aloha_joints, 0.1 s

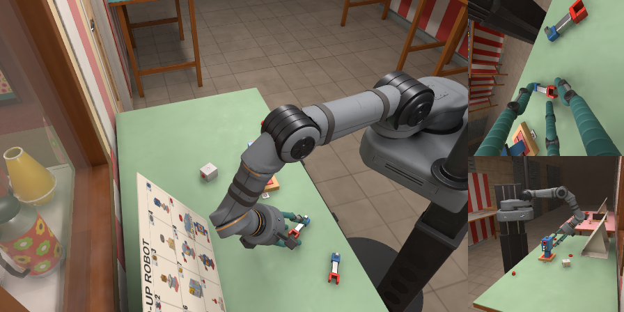R joints -74 4 79 75 -28 83 4, 194 351 31, -17 -67 -72, -74 57 -35, 54. Torso joints 839. Base. Camera -81 849 881, 51 -49 -71, -72 -70 -3
[-1.296, 0.071, 1.375, 1.306, -0.484, 1.451, 0.074, 0.42, 0.839, 0.000, 0.000, 0.000]

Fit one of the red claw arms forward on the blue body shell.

[-1.297, 0.073, 1.389, 1.308, -0.476, 1.425, 0.083, 0.42, 0.839, 0.000, 0.000, 0.000]
